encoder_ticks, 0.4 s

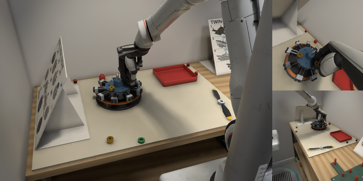R joints -9 19 108 0 18 -11, 685 128 100, 0 0 -100, 98 20 0, 18, tips 21 46 176, 34 86 178, 9 85 178, -14 57 94, -31 55 85. Torso joints 508. Base. Camera -248 370 628, 82 -24 -52, -29 -96 -2
1943,2266,3278,2048,2256,1922,18,21,46,176,34,86,178,9,85,178,-14,57,94,-31,55,85,508,0,0,2048

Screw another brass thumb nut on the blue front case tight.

1936,2265,3281,1976,2255,2017,0,24,73,168,32,72,174,9,75,173,-14,57,88,-29,57,78,508,0,0,2048
